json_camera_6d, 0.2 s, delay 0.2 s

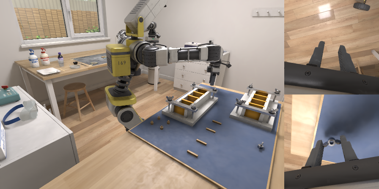R 491 -84 1129, 0 90 43, -19 42 -89, 38. L 85 -386 1420, -1 90 43, -93 15 -34, 32. Base. Camera 452, 1 -91 -42
{"right": {"position": [0.491, -0.084, 1.129], "rotation": [0.982, 0.083, -0.172, -0.191, 0.417, -0.888], "gripper": 0.038}, "left": {"position": [0.085, -0.386, 1.420], "rotation": [0.368, 0.399, -0.840, -0.930, 0.151, -0.336], "gripper": 0.032}, "base": [0.000, 0.000, 0.000]}

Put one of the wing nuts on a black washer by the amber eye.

{"right": {"position": [0.421, -0.099, 1.065], "rotation": [0.931, -0.149, 0.334, 0.365, 0.398, -0.841], "gripper": 0.028}, "left": {"position": [0.085, -0.386, 1.419], "rotation": [0.368, 0.399, -0.840, -0.930, 0.151, -0.336], "gripper": 0.032}, "base": [0.000, 0.000, 0.000]}
